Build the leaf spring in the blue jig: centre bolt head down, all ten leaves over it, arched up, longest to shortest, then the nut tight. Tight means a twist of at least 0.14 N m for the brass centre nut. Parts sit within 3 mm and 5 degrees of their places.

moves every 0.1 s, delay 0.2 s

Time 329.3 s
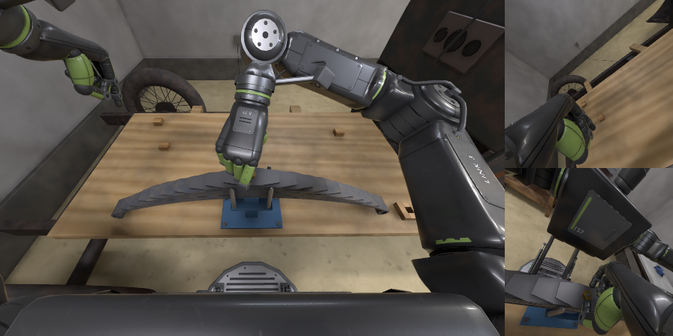C552 R502570298499600499490499401013t517527606i517567608m507543574r490540566l478539559e569541311 L433546326500600500501500400000t521456580i517452624m506456574r490460566l477462560e377533263 E500552

Re492494500
hold
hold
R502501499t500502500i500498500
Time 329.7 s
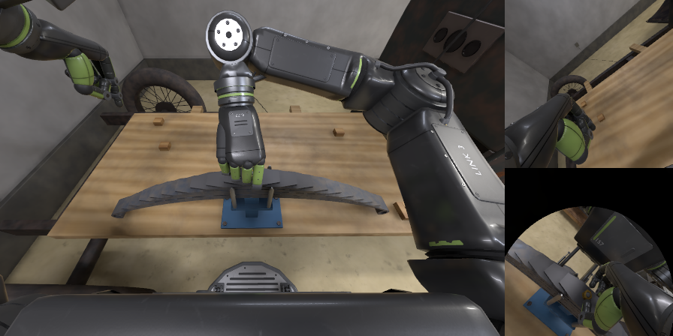C552 R502570298500600499516499401013t517527606i517567608m507543574r490540566l478539559e565537311 L433547326500600501501501400000t521456580i517452624m506456574r490460566l477462560e377533263 E500552

R502502498500499500500t500505500i500495500
hold
Ri501495500
Rt500498500i500495500
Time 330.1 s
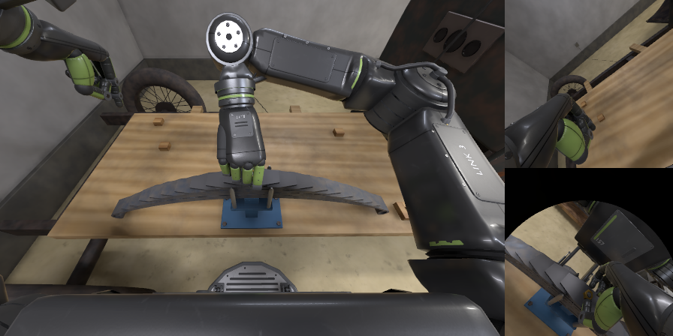C552 R502570298500600499516499401007t517531606i518563608m507543574r490540566l478539559e565538312 L433547326500600500501500400000t521456580i517452624m506456574r490460566l477462560e377533263 E500552

R501499499501502500500t500497500i500495500
R501499499501511500500t500499500i500499500
R501499500500524500500t501504499i501498498m500500498r500500499l501500499e519497497
R501500501500539500500t501507497i501495496m500500497r500500497l501500497
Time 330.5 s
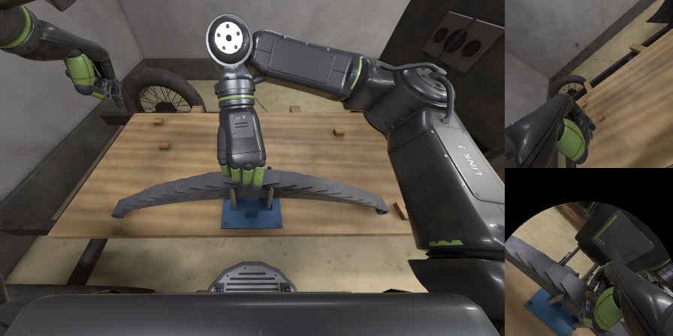C552 R502570298500600500509500400007t517529606i518559608m507543574r490540566l478539559e566538311 L433547326500600501501501400000t521456580i517452624m506456574r490460566l477462560e377533263 E500552

R501500501500550500500t501507497i501493496m500500497e544496489
R502499500500555501500t500507497i501491496m500500497r500500497l501500497
R502499500500556501500t500506498m500500497r500500497l501501498e548488479
R501499500500556500500m500500497l500501498
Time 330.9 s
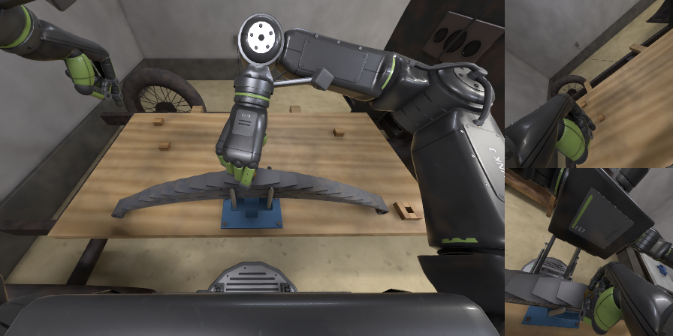C552 R502570298501600500452501412005t518532606i518560608m507543571r490540563l479539556e584535307 L433547326500600500501500400000t521456580i517452624m506456574r490460566l477462560e377533263 E500552

R501499500500555500500m500500497r500500497l500500498e536474473
R501499500500550501500m500500497l500500498
R502499499500546501500m500500497r500501497l500501498
R502500499500543501500e507462475
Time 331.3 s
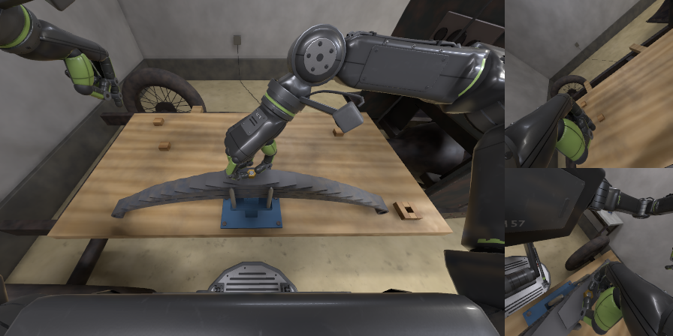C552 R502570299501600500403501476005t518532606i518560608m507543568r490540560l479540554e599525296 L433547326500600500501500400000t521456580i517452624m506456574r490460566l477462560e376533263 E500552

R501500499500541500500m500500497l500501499
R501500499500540500500m500501498r499501499l500501499
R502500499500540500500
R502500499500541499500
